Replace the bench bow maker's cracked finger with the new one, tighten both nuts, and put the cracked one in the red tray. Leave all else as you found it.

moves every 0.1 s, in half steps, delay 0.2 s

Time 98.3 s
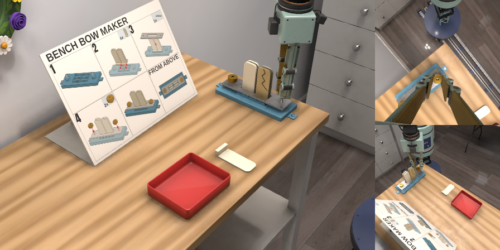C537 R568699562500600500503500400027e621509565

R457504448500536500500
R457506448500536500500
R459510451498536501500
R464516456497536503500
R473528469497538503500
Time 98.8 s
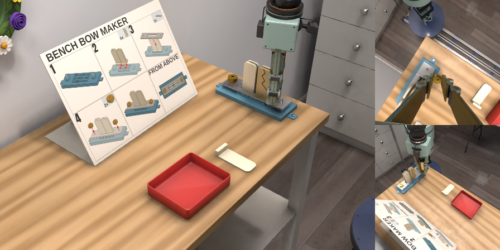C537 R558699550501600502468502405027e615513556

R482538481498536501500
R492542492498532501500
R499542498500526502500
R502536500500516502500
R502528500500506502500
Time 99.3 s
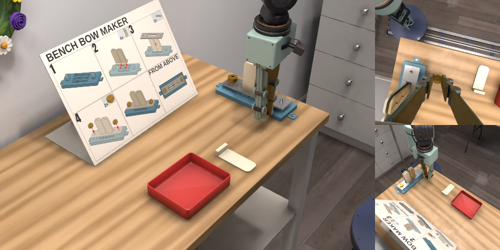C537 R553707544501600501442501419027e608519553

R500514500
hold
hold
hold
R502500500500500500511
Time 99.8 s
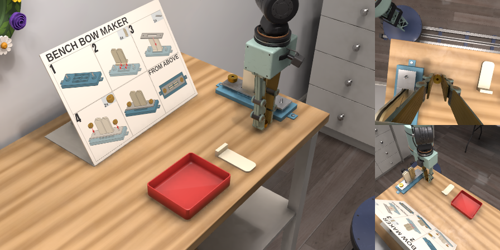C537 R553713544500600500436500423027e604522552

hold
R500500500
hold
R500486500
R500462502
R491446512
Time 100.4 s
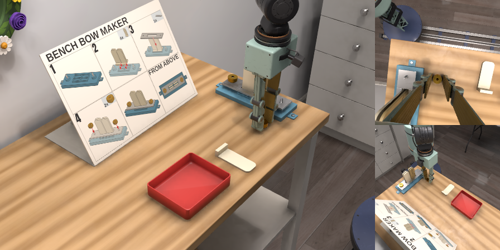C537 R553712544500600500436500423038e605521553

R473446533
R455462555
R443476572
R437490579
R434494583
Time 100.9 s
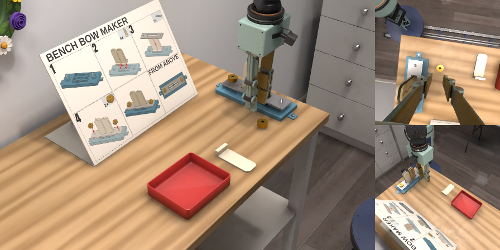C537 R547701552500600500436500423038e610516558

R438494585
R443494587
R462496587
R493498585
R519504573
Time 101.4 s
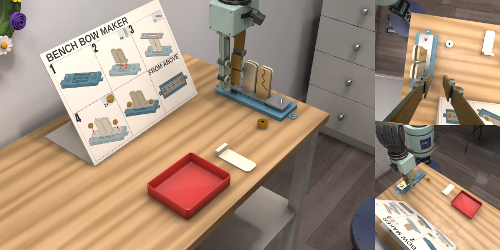C537 R531699574501600499436500423038e604521572

R533512558
R530522538
R518532519
R505530505
hold
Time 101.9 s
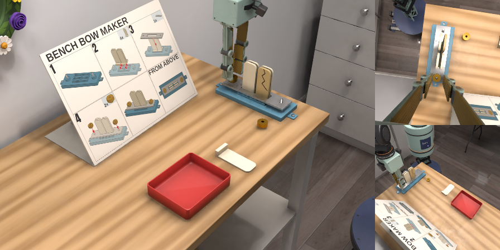C537 R536702590500600499436499423038e605521582

R502504499
R500500498
hold
hold
R523500491
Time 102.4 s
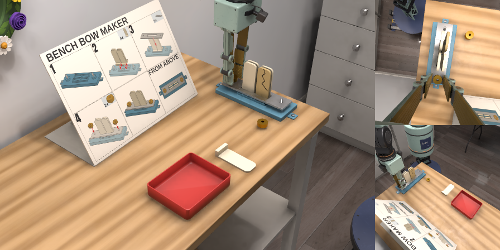C537 R536705589500600500436500423038e602523582

R542500482
R525498473
R489498479
R448500512
R431500547
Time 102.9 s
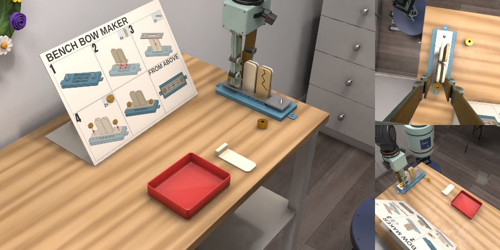C537 R541705586499600501436500423038e605521580

R451500556
R500500535
R549500492
R569500453
R549500444
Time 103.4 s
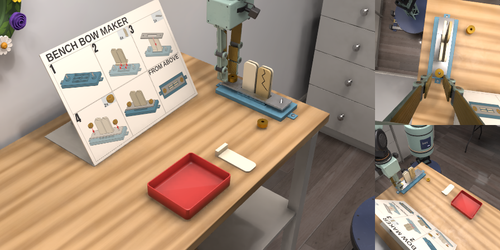C537 R533705594501600500436501423039e600525584

R500500465
R450500510
R432498549
R451500556
R500500535
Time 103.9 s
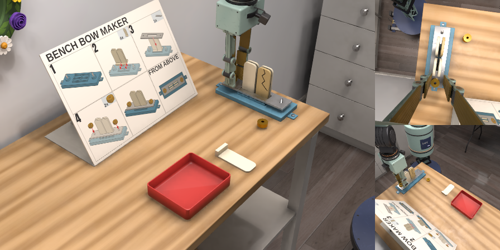C537 R536705588501600501436502423039e603522580

R550500490
R569500453
R549500444
R502498466
R450500510
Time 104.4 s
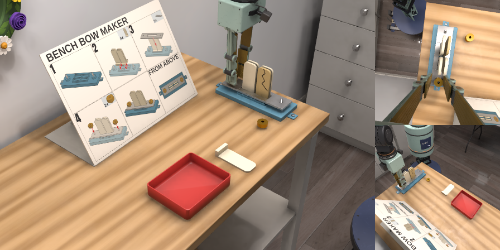C537 R541704586499600501436500423038e605521580

R431500547
R451500556
R500500535
R551500492
R569500453
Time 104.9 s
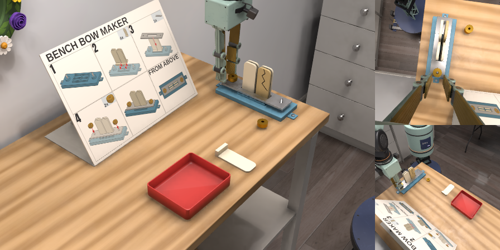C537 R531704593502600500436501423038e600525584

R549500444
R500500465
R450500510
R431500547
R453500556
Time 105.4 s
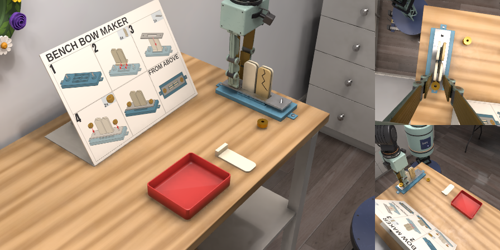C537 R539704585500600501436500423038e605521579

R500500535
R549498492
R567500453
R549500444
R500500465
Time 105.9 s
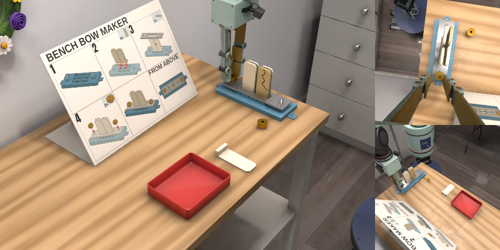C537 R539704589499600500436499423038e604521582

R450500510
R431500547
R453500556
R498500534
R549498492
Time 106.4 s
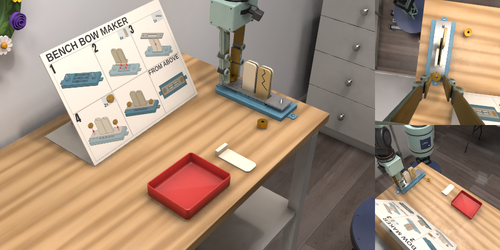C537 R531704593501600500436501423038e600525584

R567500453
R549500444
R502500466
R450500510
R431500547
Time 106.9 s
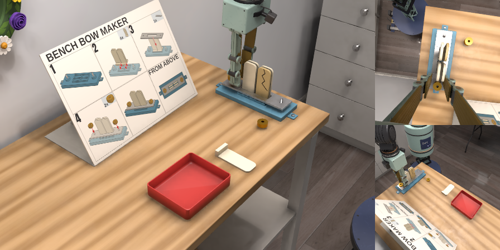C537 R540704586499600501436500423038e605520580

R453500556
R500500535
R550498490
R567500453
R549500444
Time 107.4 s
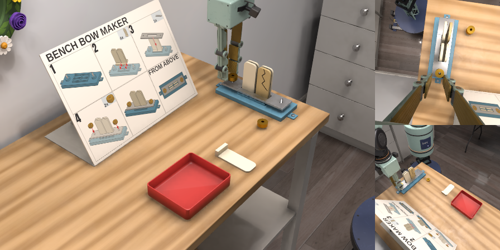C537 R534704593500600500436500423040e603523584

R502500466
R450500510
R433500547
R451500556
R500500535
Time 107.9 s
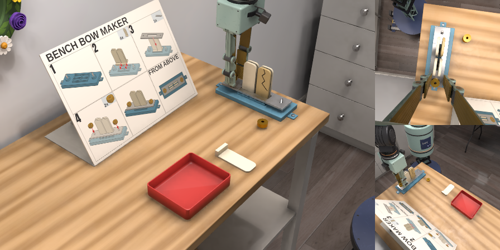C537 R533704590500600501436501423038e602524582

R548498491
R569498453
R549500442
R500500465
R450502510
